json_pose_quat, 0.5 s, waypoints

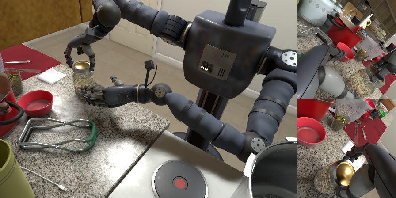R 444 -392 136, 1 0 -100, 35 -94 1, 64, tips 16 7 125, 24 85 126, 7 88 126, -10 43 56, -22 41 51. L 464 -287 112, -20 -96 -21, -98 21 -1, 96, tips 15 12 123, 21 -106 124, 4 -106 125, -13 -107 122, -28 -104 102. Camera 887 157 559, -67 -38 -64, -56 83 9
{"right": {"position": [0.444, -0.392, 0.136], "rotation": [0.003, 0.984, 0.180, 0.003], "gripper": 0.064, "thumb": [0.016, 0.007, 0.125], "index": [0.024, 0.085, 0.126], "middle": [0.007, 0.088, 0.126], "ring": [-0.010, 0.043, 0.056], "little": [-0.022, 0.041, 0.051]}, "left": {"position": [0.464, -0.287, 0.112], "rotation": [0.487, 0.489, -0.605, 0.398], "gripper": 0.096, "thumb": [0.015, 0.012, 0.123], "index": [0.021, -0.106, 0.124], "middle": [0.004, -0.106, 0.125], "ring": [-0.013, -0.107, 0.122], "little": [-0.028, -0.104, 0.102]}}

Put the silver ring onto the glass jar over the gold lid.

{"right": {"position": [0.443, -0.393, 0.133], "rotation": [0.000, 0.984, 0.179, 0.001], "gripper": 0.076, "thumb": [0.016, -0.001, 0.125], "index": [0.024, 0.093, 0.126], "middle": [0.006, 0.094, 0.126], "ring": [-0.010, 0.042, 0.058], "little": [-0.021, 0.041, 0.052]}, "left": {"position": [0.465, -0.287, 0.112], "rotation": [0.486, 0.489, -0.605, 0.398]}}
